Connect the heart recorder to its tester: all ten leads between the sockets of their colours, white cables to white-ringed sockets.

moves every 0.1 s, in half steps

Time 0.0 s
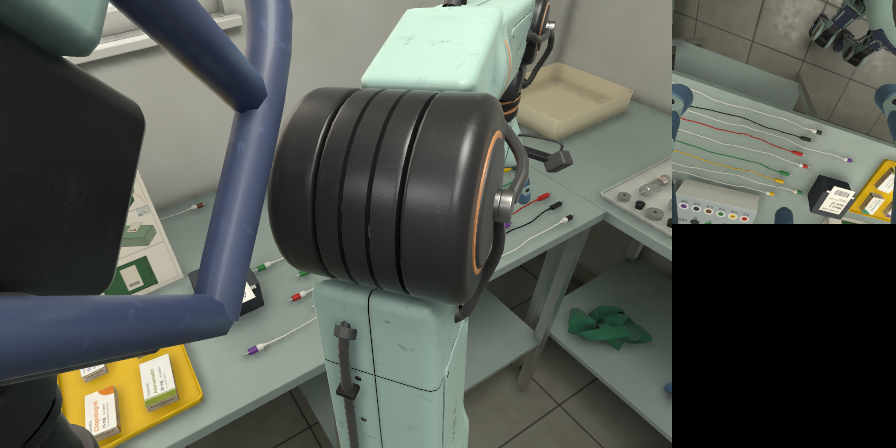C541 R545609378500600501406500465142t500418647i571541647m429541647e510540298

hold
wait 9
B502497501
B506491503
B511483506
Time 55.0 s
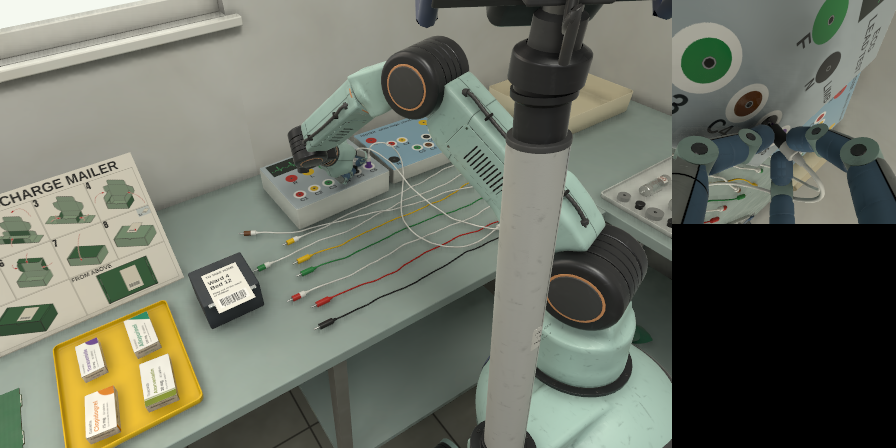C541 R503673505537565566527424559012t500482647i512504645m488504645e533579419

R502494502483500509500t500498500i502501500m498501500
R504488506467500519500t500497500i503502500m497502500
R507484508460500523500
R504484506458500523500m499501500
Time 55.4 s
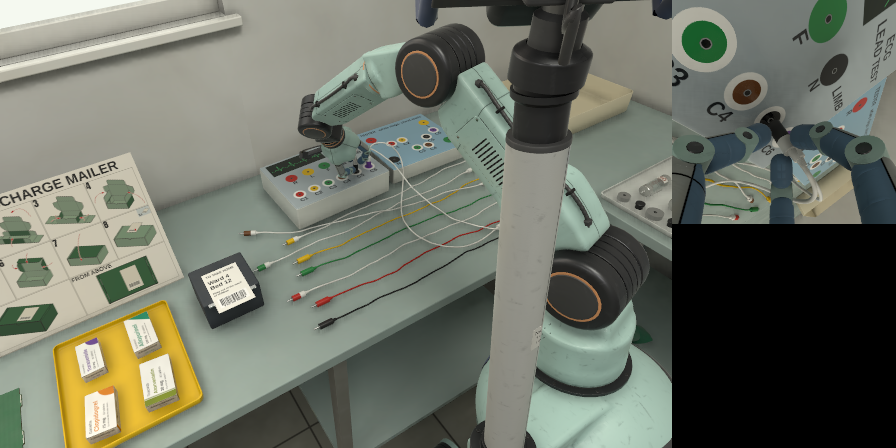C541 R504671505527583549536444575018t500480647i515506645m486506645e538575421

R504486506456502524500i501501500m498502500
R504486506456502526500i501502500
R505486508458500525500i502502501m498503501
R502488506462500523500i502503501
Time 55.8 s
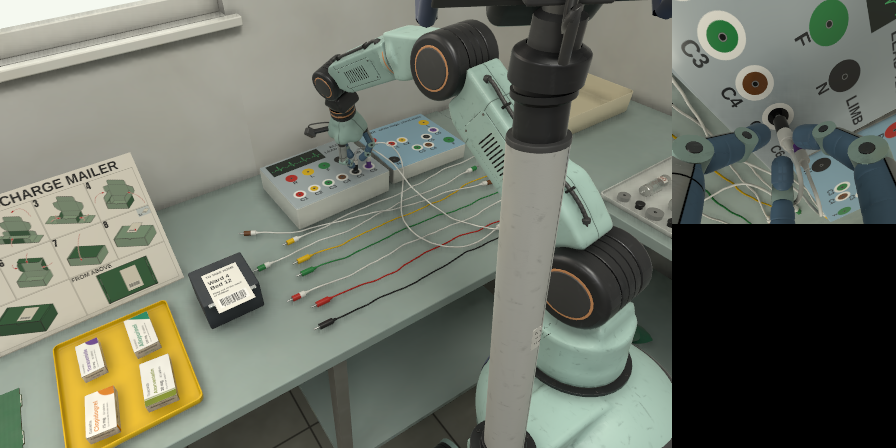C541 R504668506511597520543477587021t500480647i516508646m484508646e544576427

R500494502475500516500t500501500m499502501
R500498500
R500500500498500500500
R500500500
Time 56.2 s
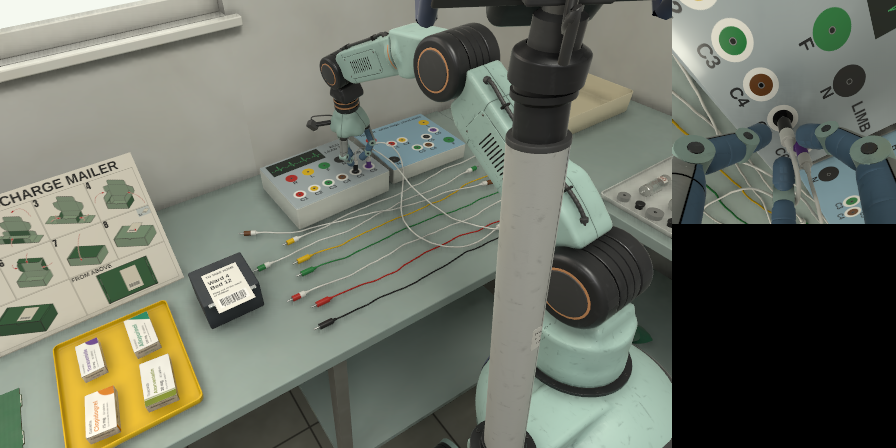C541 R504668506507599512544486589022t500480647i517509646m483509646e546578430

hold
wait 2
R500498502t500505500i496498500m504498500
R502498506
R502498504t500506500m504498500
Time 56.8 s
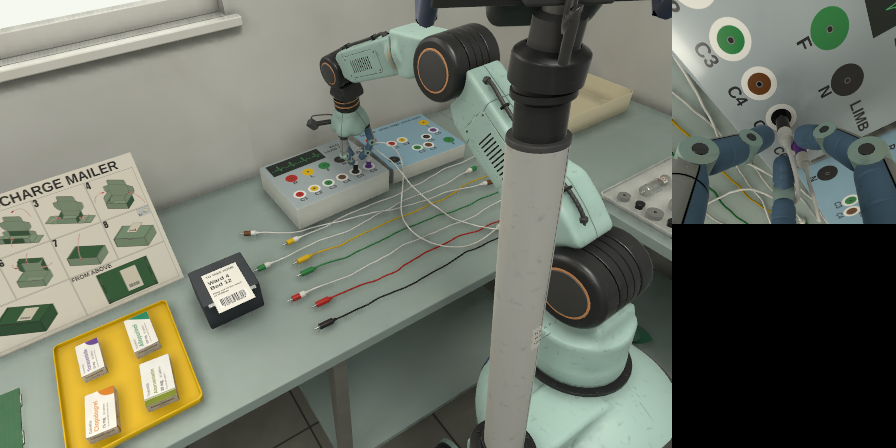C541 R504667506507599512544486589017t500484647i515508646m485508647e546578430

Rt500506500i496498500m504498500
Rt500505500i496498500m504498500
R500502500t500506500i496498500m504498500
R500506500t500506500i496498500m505497500
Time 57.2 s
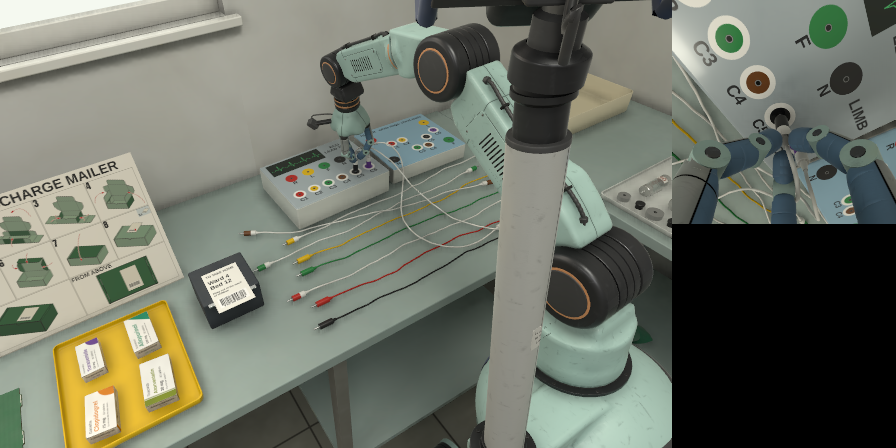C541 R504667507507599512544486589006t500490647i511506646m490506647e546578430

R500512500t500506500i496498500m505497500
R500516500i496497500m505497500
R500518500t500503498i496497498m505497497
R500524502t500507497i491494495m510494494
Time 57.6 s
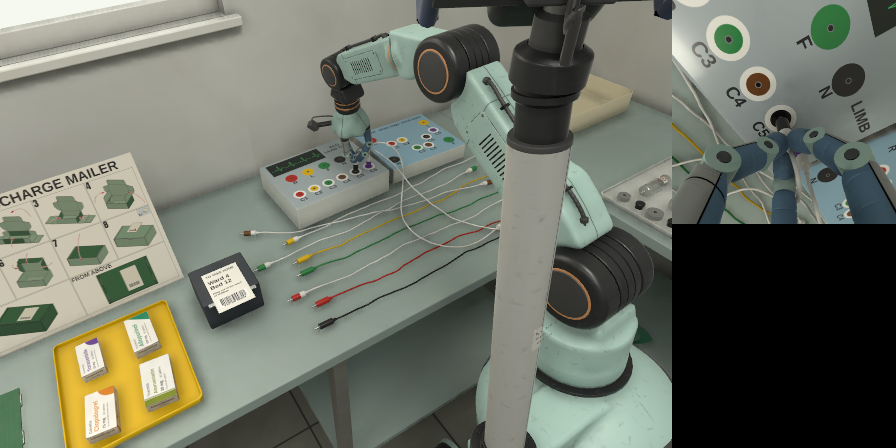C541 R504669506507599513544485589001t500495647i509506648m491505648e546579430

R500530502t500510495i486492492m514491491
R500532502
R500536502
Rm513493493
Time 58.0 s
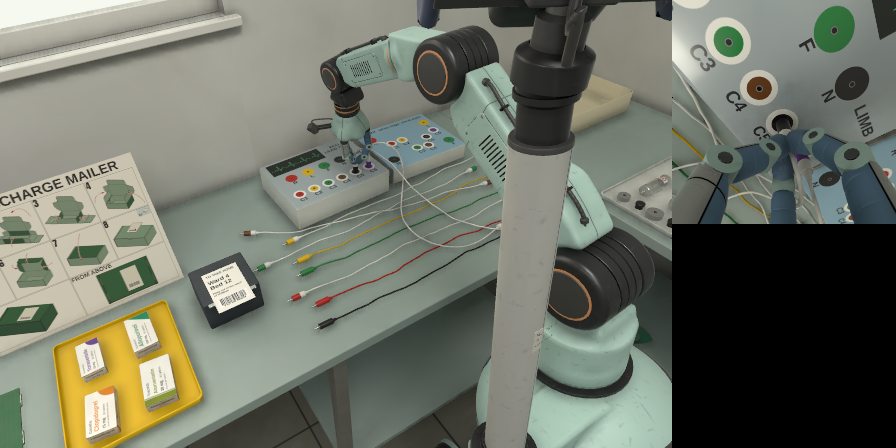C541 R504670506507599513544485589000t500498646i508505647m492504647e546579431

hold
hold
hold
R502522504t500506497i489493494m511494494
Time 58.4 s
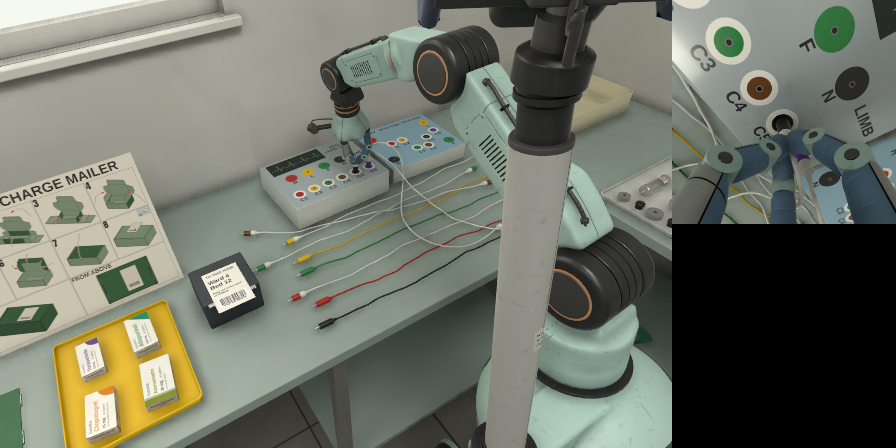C541 R504670506507599513544485589000t500498646i508505647m492504647e546579431

R502514504t500505497i491494495m510495495
R502504504t500504498i492495496m509496496
R502498504498500500500m508496496
R502496504t500504498i493496496
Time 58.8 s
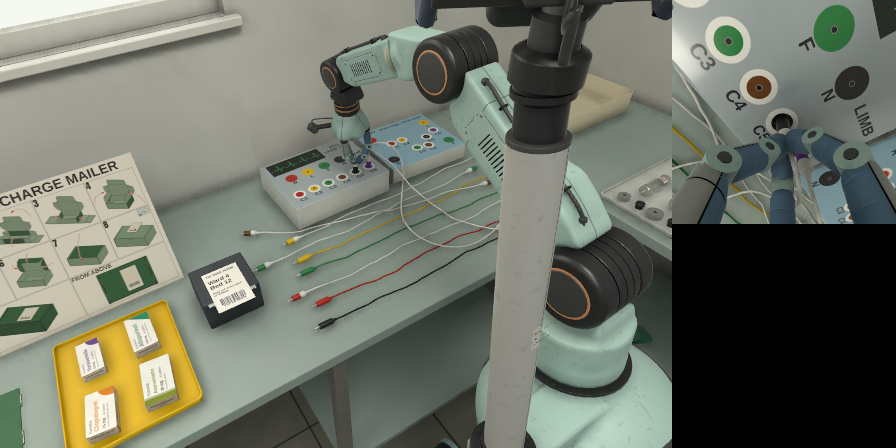C541 R504670506507599512544486589000t500497646i509504647m492503647e546579431

Rt500504498
Rt500504498i493497497m507498497
hold
Rt500504498i494498497m507499497
R500496500t500499499i497500498m503501498
R500494500t500491500i503503499m497505499
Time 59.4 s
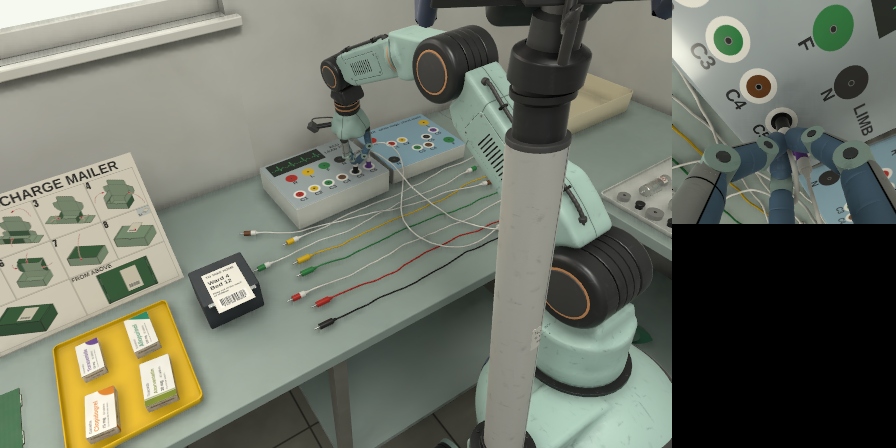C541 R504669506507599512544486589001t500494647i509504647m491502647e546579431

R500478502t500486500i507506500m492507500
R502462498498502502500t500487500i508506500m491507500
R502450474492504507500
R502446446489508511500i503502500m497502500
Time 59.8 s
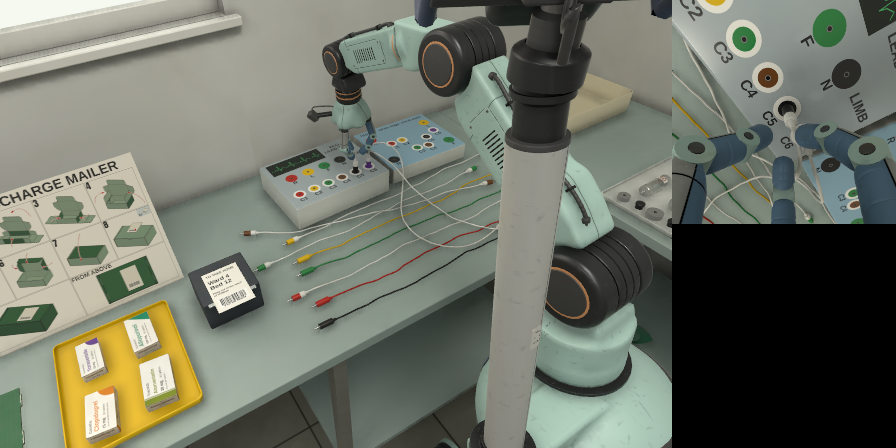C541 R504661503504600509546491588022t500481647i517510647m483509646e548575429

R503456413483514515500
R505472389477516520500
R504488377476518522500
R504500373476518522500
